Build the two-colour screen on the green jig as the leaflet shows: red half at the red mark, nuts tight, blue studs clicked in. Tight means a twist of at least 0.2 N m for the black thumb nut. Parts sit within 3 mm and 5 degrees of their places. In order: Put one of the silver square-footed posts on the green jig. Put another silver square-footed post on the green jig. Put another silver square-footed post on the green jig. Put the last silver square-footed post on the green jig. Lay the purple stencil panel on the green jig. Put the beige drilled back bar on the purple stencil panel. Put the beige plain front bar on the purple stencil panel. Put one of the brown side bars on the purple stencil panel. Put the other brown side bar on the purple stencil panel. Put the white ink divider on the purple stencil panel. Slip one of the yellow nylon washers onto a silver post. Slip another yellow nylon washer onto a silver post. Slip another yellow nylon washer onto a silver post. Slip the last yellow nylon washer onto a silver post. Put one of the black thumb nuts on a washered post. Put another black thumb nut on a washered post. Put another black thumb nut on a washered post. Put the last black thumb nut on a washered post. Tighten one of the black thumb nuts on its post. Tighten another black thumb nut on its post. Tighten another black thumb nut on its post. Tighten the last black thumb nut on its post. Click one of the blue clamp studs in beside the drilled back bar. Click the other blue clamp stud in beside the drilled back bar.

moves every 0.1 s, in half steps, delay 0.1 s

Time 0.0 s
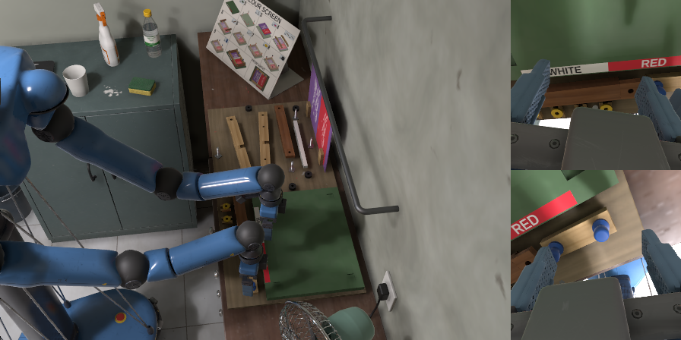C551 R500873445500600500485500401094e424823424 L514864487500600500485500401094e438828498

hold
B501500502
B503502507
L500500500 B506504515
B510505523
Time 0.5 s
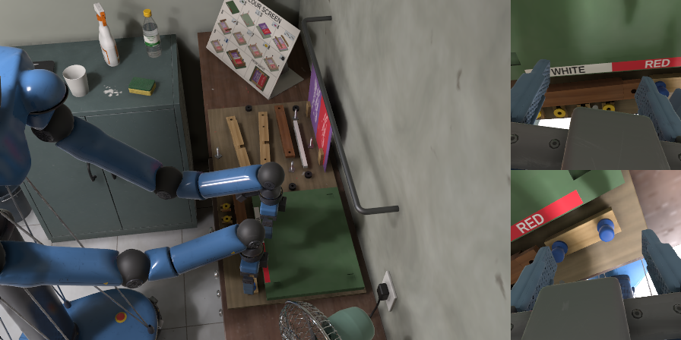C551 R501872447500600500486500401094e425823425 L514863489501600500487500401094e438828499

R502500504 B513506530
B515508536
B518510542
B520512548
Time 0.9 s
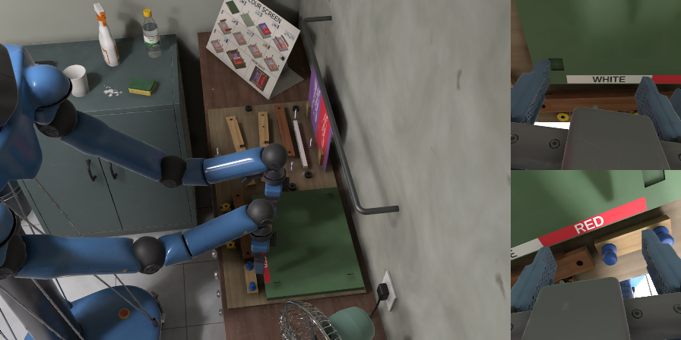C551 R508873466500600500496500400094e433823435 L517864509500600500497500400094e440828510

B522513554
B524514559
B526515563
B527516566
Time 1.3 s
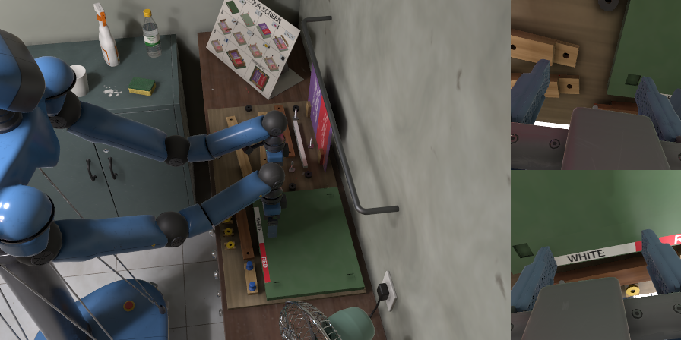C551 R515872500500600500513500401094e446823455 L517864544501600500514500401094e441828531

B528517569
B529517571
B530517571
B530517571
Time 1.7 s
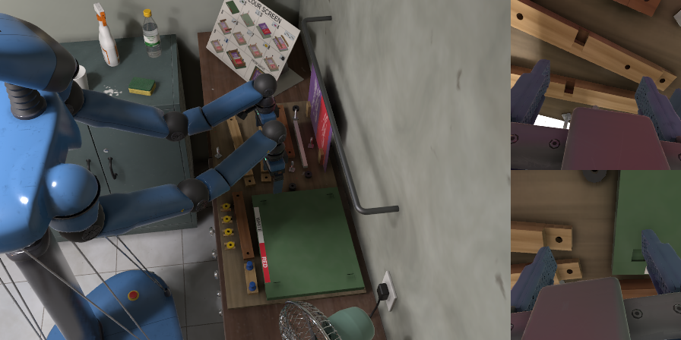C551 R516873543500600500534500406094e458823484 L508864586500600500534500406094e437828557

B529517571
B528517570
B528517568
B527516565
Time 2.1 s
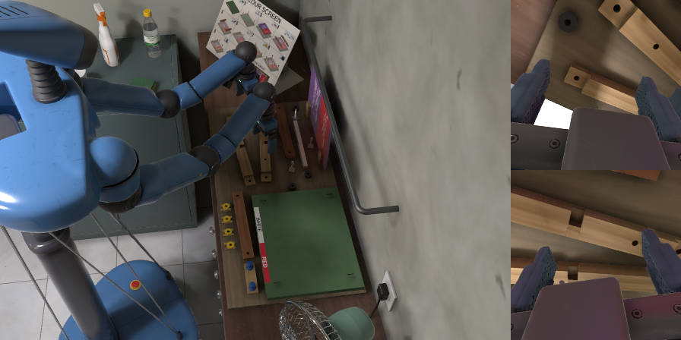C551 R507873585500600500553500415094e463823515 L490864626500600500554500416094e427828582

B525514561
B523513556
B521512551
B519511546
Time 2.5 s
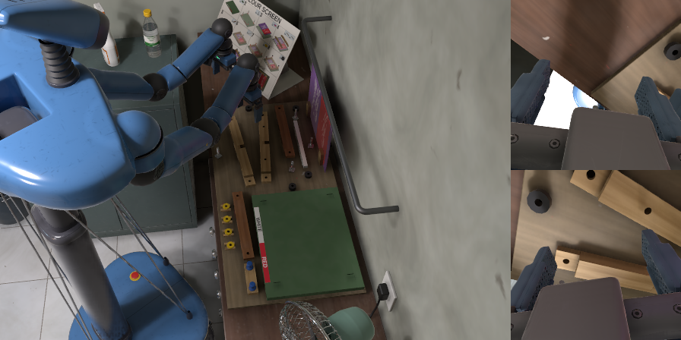C551 R493873620500600500568500427094e462823543 L469864657501600500568500427094e414828602

B516509539
B514507533
B511506526
B508504519
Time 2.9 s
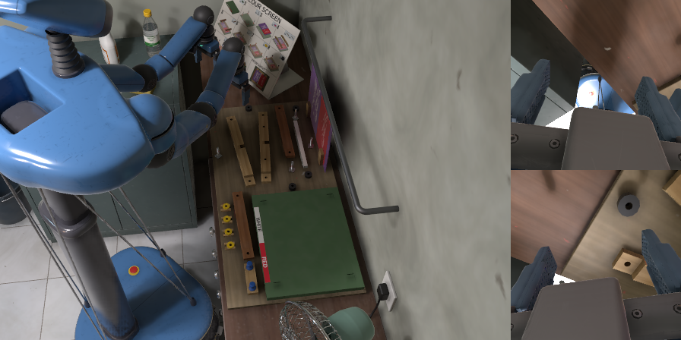C551 R480873639500600500576500435094e459823561 L452864673501600500576500435094e403828614

B504502511
hold
hold
hold
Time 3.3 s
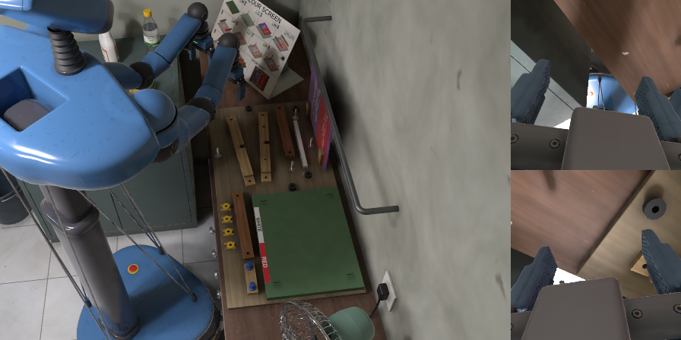C551 R477873644500600500578500437094e457823567 L448864677501600500578500437094e400828617

hold
hold
R503500500
R522500493501500498500
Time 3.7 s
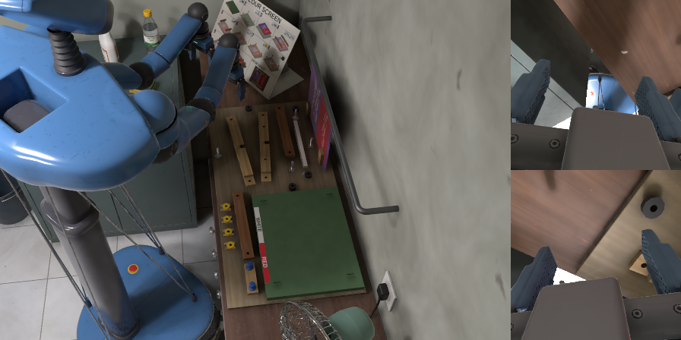C551 R477873643500600500578500437094e457823567 L448864677500600500578500437094e400828617

R546498484504500498500
R571498477505500496500
R586498473505500496460
R593498473505500496460
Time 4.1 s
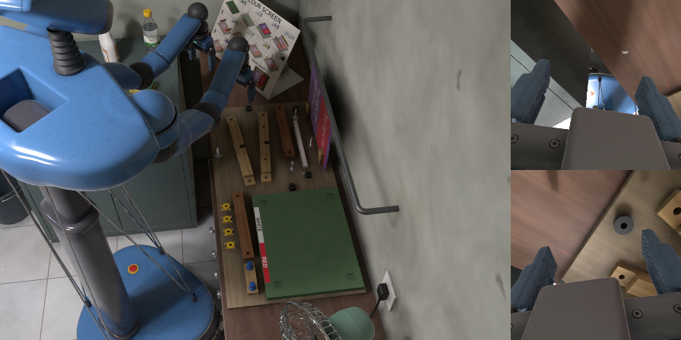C551 R489872640502600503578500437094e461825564 L448864676501600500578500437094e400828617

R593498473506500495460
R592498470506500495460
R592498470505500493460
R593498473505502493467
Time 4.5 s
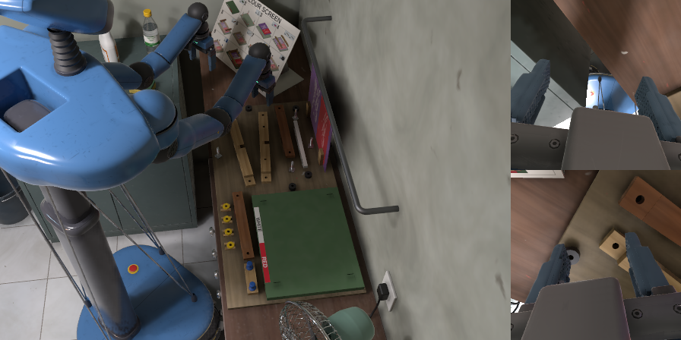C551 R510872633505600507578500437054e470827559 L448864677501600500578500437094e400828617

R593498473506502495500
R591498472506500495500
R589496472506500495500
R572496478505500496500
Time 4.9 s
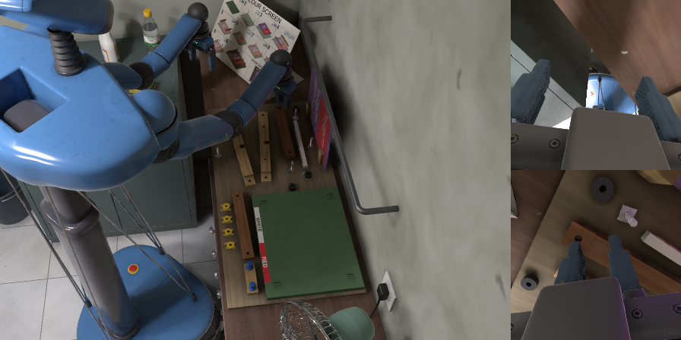C551 R530872627509599511577500437028e479825555 L448864676500600500578500437094e400828617

R550498484502500497500
R523498492
R507498497501500498500
hold
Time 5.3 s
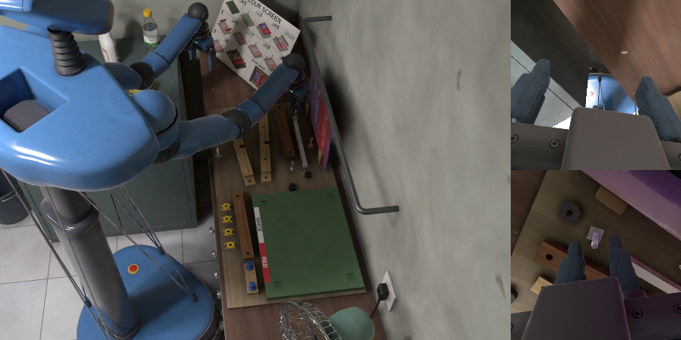C551 R540871624511599513577500437028e485822554 L448864676500600500578500437094e400828617

hold
hold
hold
R496516502500498500500
R495532504
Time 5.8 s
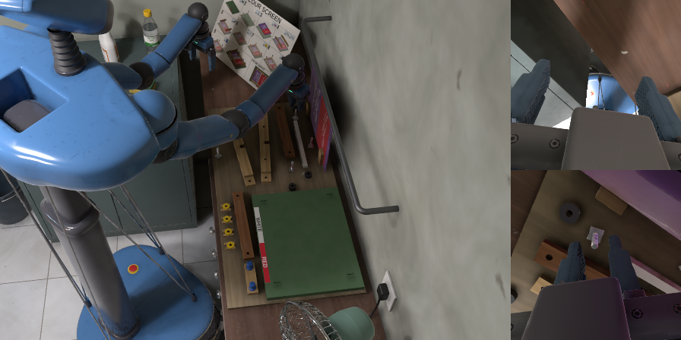C551 R540872624511598513577500437028e485822553 L448864676500600500578500437094e400828617

R498538503500498500500
R500532500
R501518498
hold
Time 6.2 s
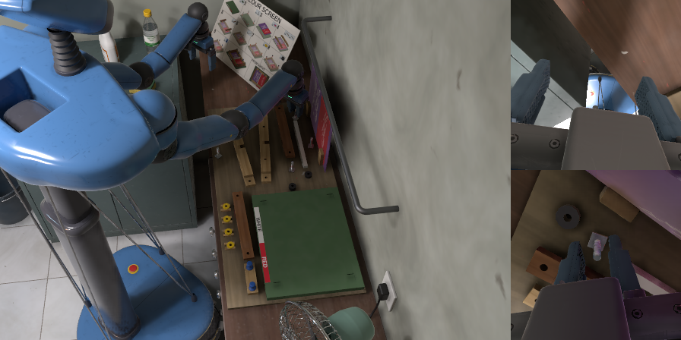C551 R539880625511599513578500438028e484823553 L448864677500600500578500437094e400828617

R498500499
R498500499500500500472
hold
R500498500
hold
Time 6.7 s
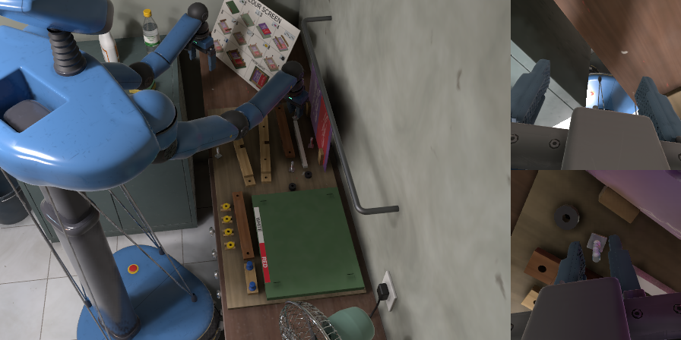C551 R539880625511599513578500438028e484823553 L448864676500600500578500437094e400828617

hold
hold
hold
hold
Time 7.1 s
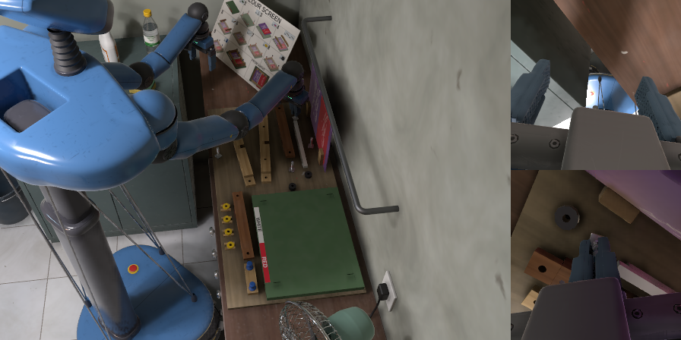C551 R539880625511599513578500438006e484823553 L448864676500600500578500437094e400828617

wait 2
R500470500
R500440497
R501418488
R505414472
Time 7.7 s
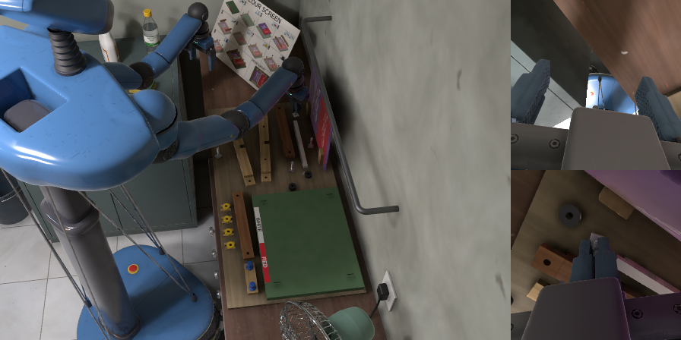C551 R539874625511598514578500438006e484823553 L448864677500600500578500437094e400828617

R514442436500502500500
R521480405500504500500
R526500391498506499500
R527500389500506497500
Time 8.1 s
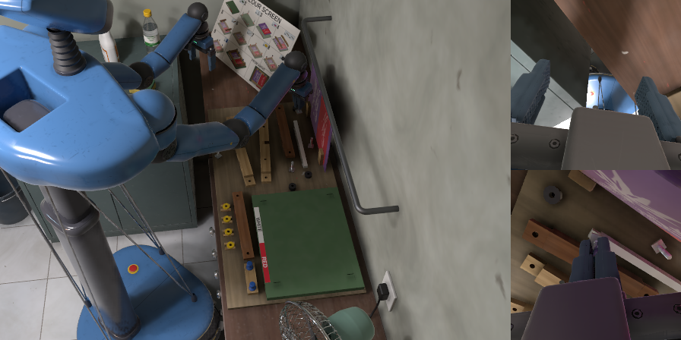C551 R542861612512598514577500437006e485830547 L448864677501600500578500437094e400828617

R525500390501504496500
R525502390502504494500
R526502391501506491500
R528500392501506491500
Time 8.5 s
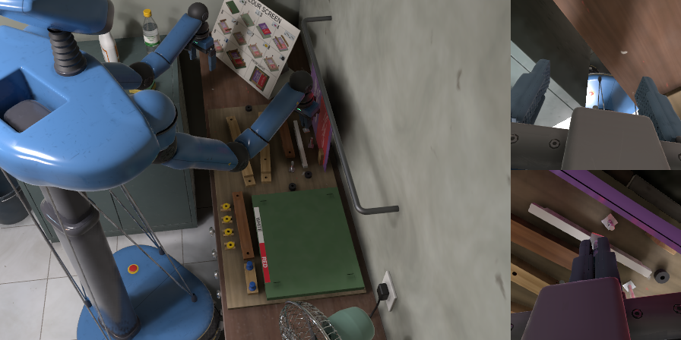C551 R547861588516598515575498434006e485841533 L448864676500600500578500437094e400828617

R528500392504504491500
R528500392505504489500
R526500391503506490500
R526500391500506490500
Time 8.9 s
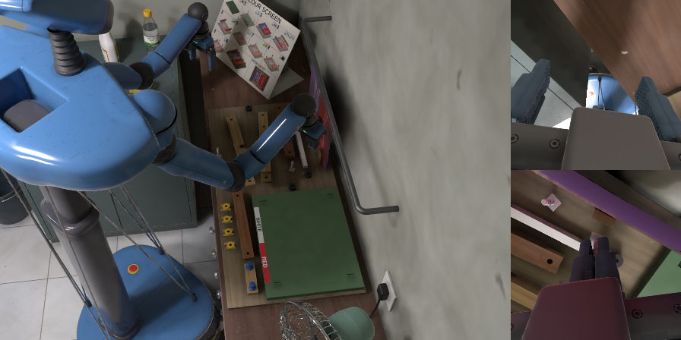C551 R553861564524596517572495431006e483849519 L448864676500600500578500437094e400828617

R525500393499506492500
R525500393500506493500
R526500391499506494500
R526500391498506496500
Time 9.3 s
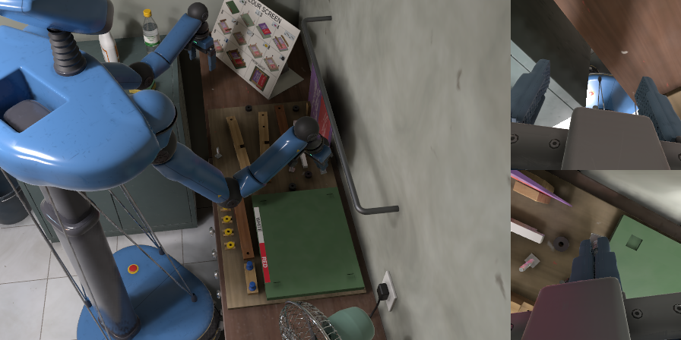C551 R559861541531594517569490428006e481854508 L448864676501600500578500437094e400828617

R525498393497506498500
R525498393497506498500
R523498391497506498500
R523500391496504499500
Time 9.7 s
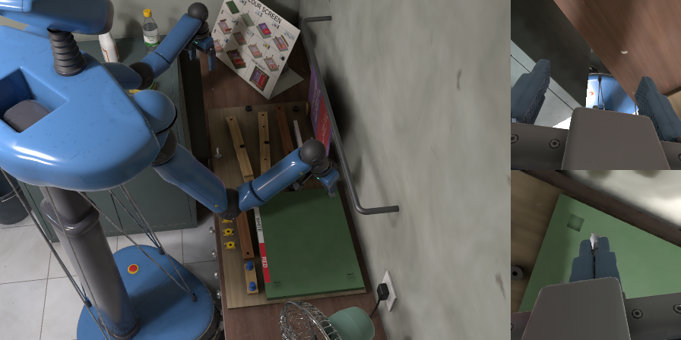C551 R564861516533593514565488425006e482855498 L448864676500600500578500437094e400828617

R523500391494504501500
R522500393496506502500
R522500393498506503500
R522500393498504506500
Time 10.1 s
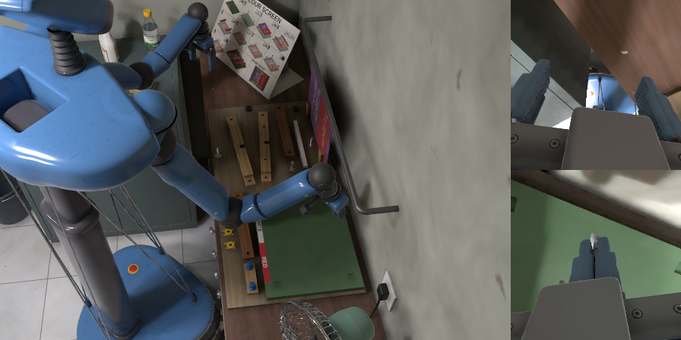C551 R569861492533594510563486423006e485853489 L448864676501600500578500437094e400828617

R522498390497504508500
R521498392497504508500
R521500395499504509500
R520506403500504510500
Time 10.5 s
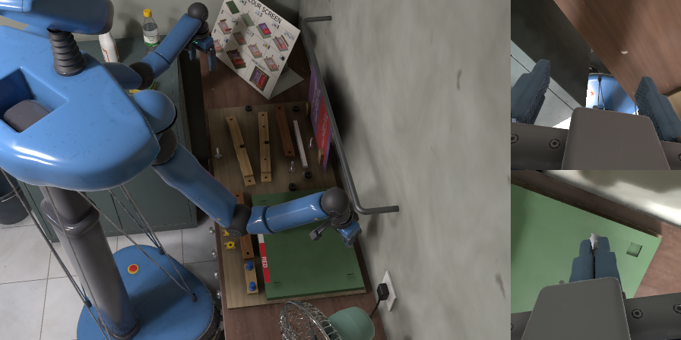C551 R574861469528596508561489422006e491848479 L448864676500600500578500437094e400828617

R512526432502502511500
R504544463501500513500
R499550487501500513500
R497546498502498511500
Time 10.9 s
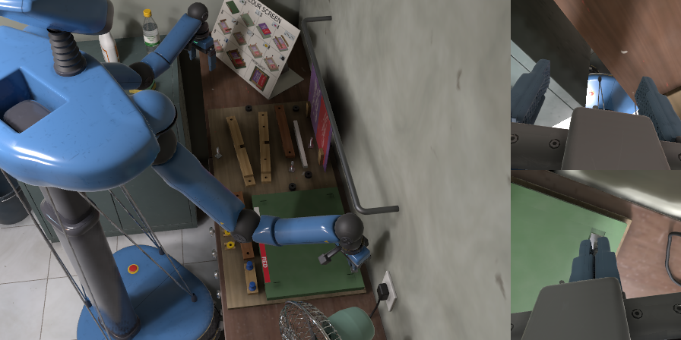C551 R577867453519598510561496421006e496842471 L448864676500600500578500437094e400828617

R496528502501498508500
R499508502500500503500
hold
hold
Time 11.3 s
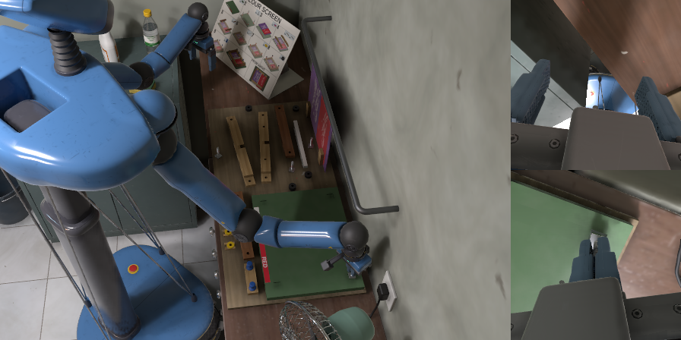C551 R576873453513599511562500421006e497841471 L448864676500600500578500437094e400828617

R500502500
R502508501
R500514503
R499516502
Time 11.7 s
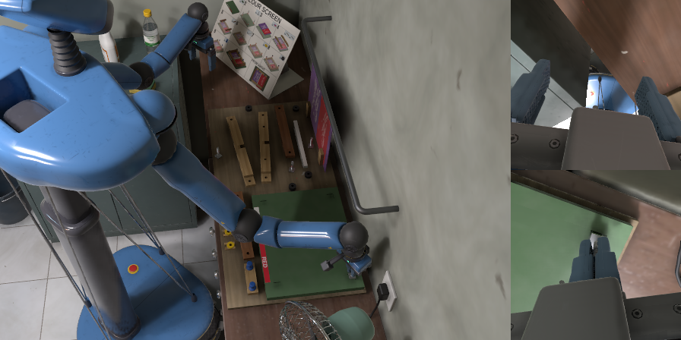C551 R577874453514599511561500421006e497841471 L448864676500600500578500437094e400828617

hold
hold
R500508500
hold
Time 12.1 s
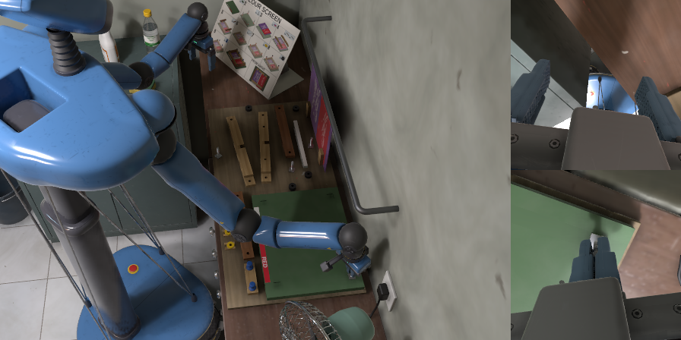C551 R576875453514598511561500421006e496842471 L448864677501600500578500437094e400828617

R500506500
R500496500
R500484500
R501484498
R498492499
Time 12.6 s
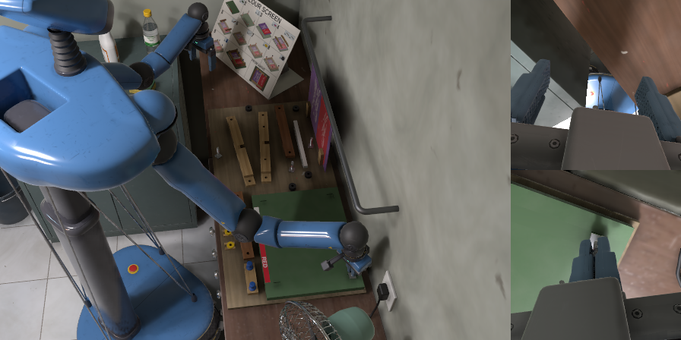C551 R577874453514599511561500421006e497841471 L448864676500600500578500437094e400828617

hold
hold
R500504500500502500500
R500508500
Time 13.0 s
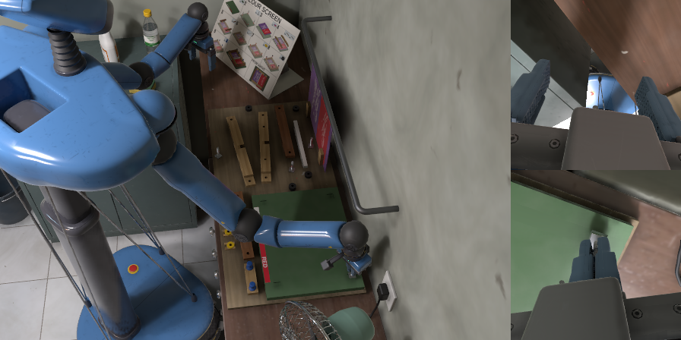C551 R576873453514599511561500421006e497841471 L448864676500600500578500437094e400828617

R500514500
R500516500
hold
R500508500
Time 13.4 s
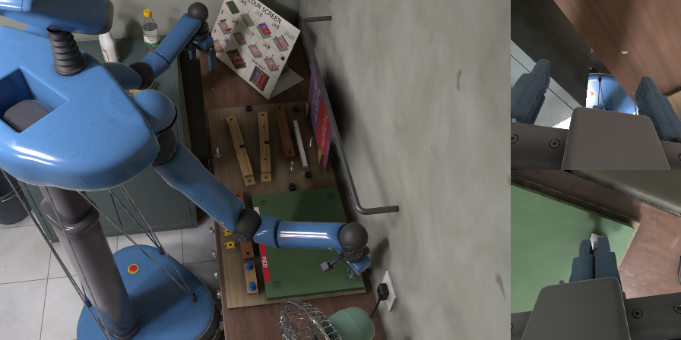C551 R577876453514598510561500421006e496842471 L448864676501600500578500437094e400828617

hold
hold
R500496500
R500484500
R500484500
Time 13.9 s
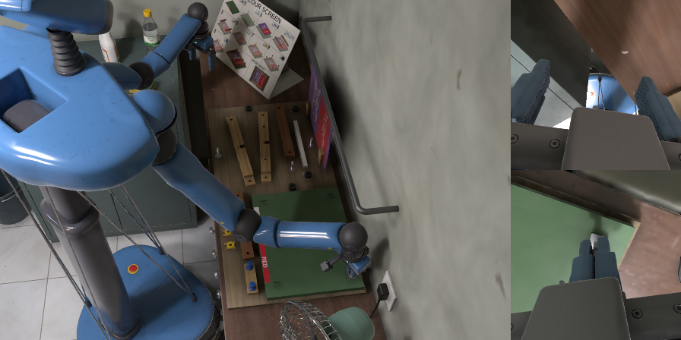C551 R577875453514599510561500421006e496842471 L448864676500600500578500437094e400828617

hold
hold
hold
R501502498
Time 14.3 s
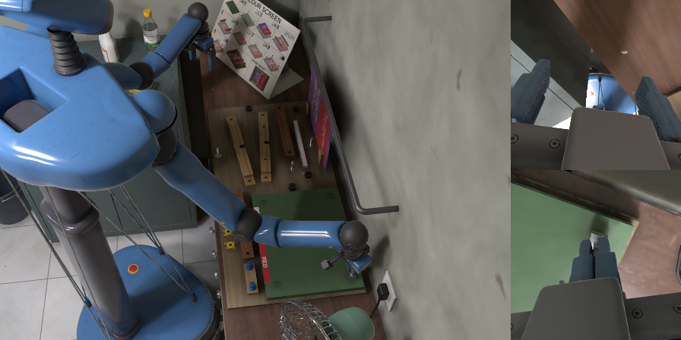C551 R576873453514599510561500421006e497841471 L448864676500600500578500437094e400828617

R501508498
R500512500
R498516499
R498510499
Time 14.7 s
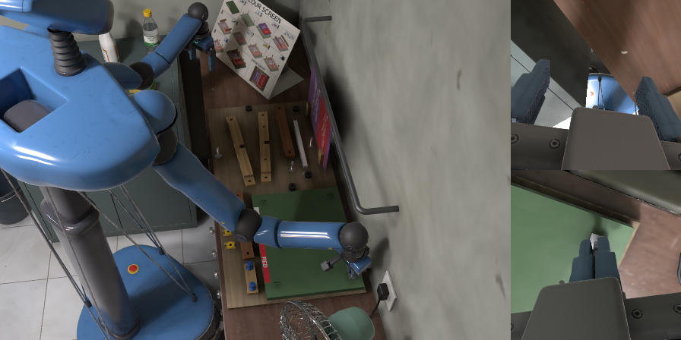C551 R577875453514599511561500421006e497842471 L448864676500600500578500437094e400828617

hold
hold
hold
R500504497
R500502497
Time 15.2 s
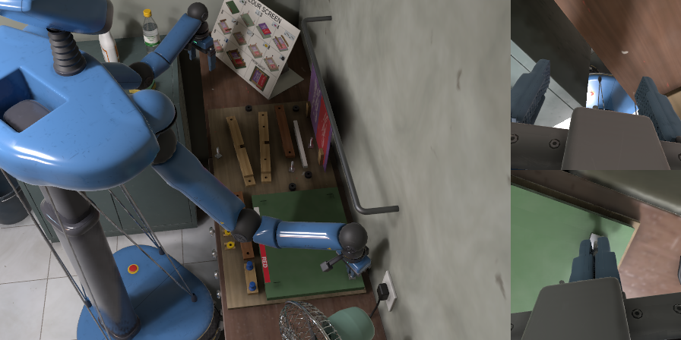C551 R577876453514598511561500421006e496842471 L448864677501600500578500437094e400828617

R501500498
R502500501
hold
R499502504
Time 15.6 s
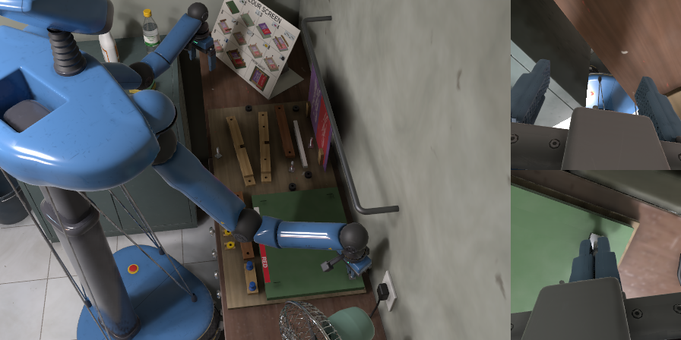C551 R577876453513599510561500421006e497841471 L448864676500600500578500437094e400828617

R498500503
R497500500
R497502498
hold
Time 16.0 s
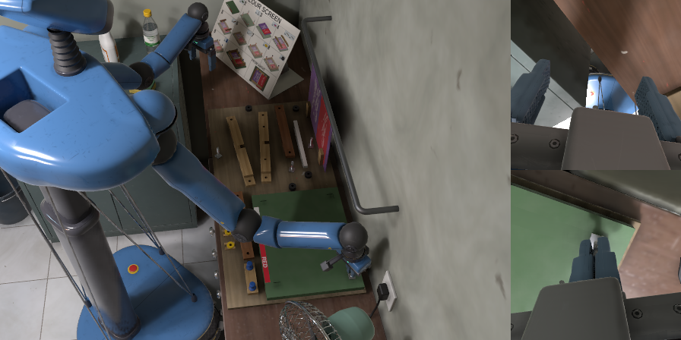C551 R577876453514598510561500421006e496842471 L448864676500600500578500437094e400828617

R500504497
R501504498
R503502500
hold
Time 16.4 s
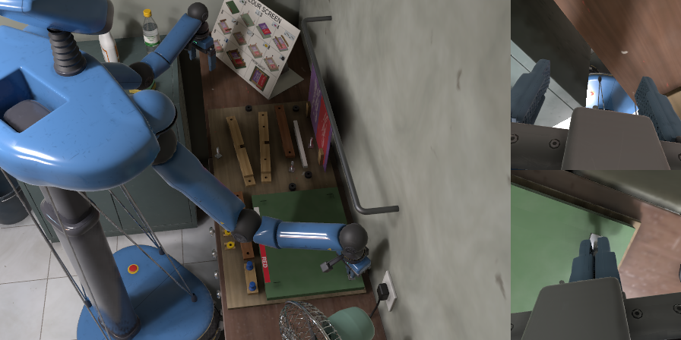C551 R576876453513599511561500421006e496842471 L448864676500600500578500437094e400828617

hold
R500500500500498500522
hold
hold
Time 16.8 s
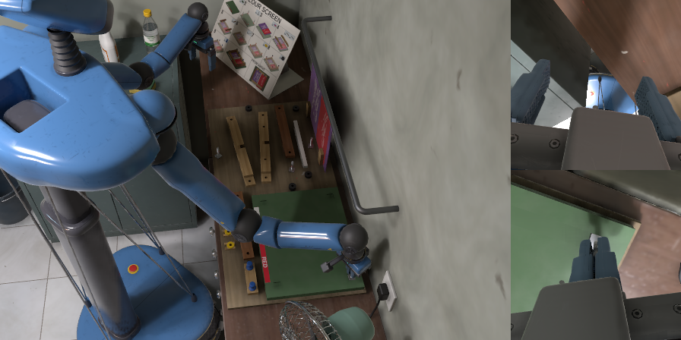C551 R576877453513599510561500421006e496842471 L448864676500600500578500437094e400828617

hold
hold
hold
hold
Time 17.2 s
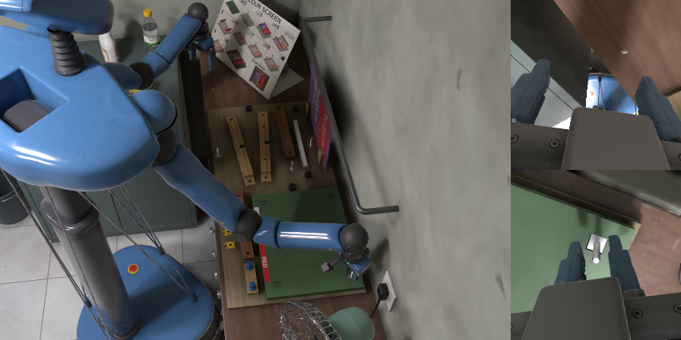C551 R577877453513599511561500421028e496842471 L448864676500600500578500437094e400828617

hold
R500484500500502497500
R500456500499502494500
R495444521500504490500
R483452554499508487500
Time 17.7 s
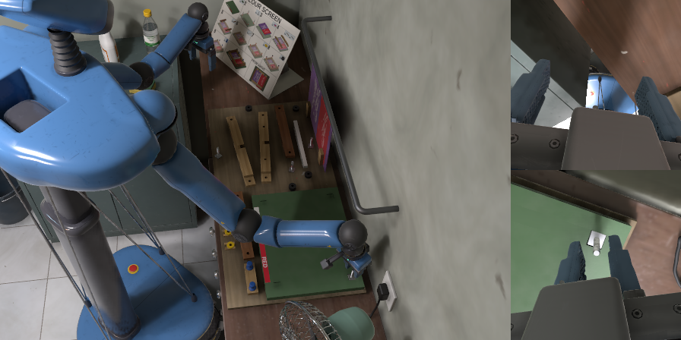C551 R577870453516598510560498420028e496842471 L448864676500600500578500437094e400828617

R474472585502510487500
R470488601504510488500
R469500606503510490500
R472504605503510492500
